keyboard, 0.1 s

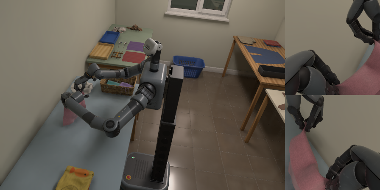R -402 1060 1514, -7 100 -1, -96 -7 -28, 0, tips 16 39 124, 24 55 124, 6 54 126, -13 48 121. L -455 1057 1358, -25 94 25, 67 35 -65, 0, tips 15 -37 124, 24 -53 126, 6 -56 125, -13 -48 121. Base. Camera 2098, 5 57 82, 100 -9 0

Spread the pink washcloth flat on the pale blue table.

R> a9 r5 s13 L> a5 r5 s15 k1 q2 l1 x1
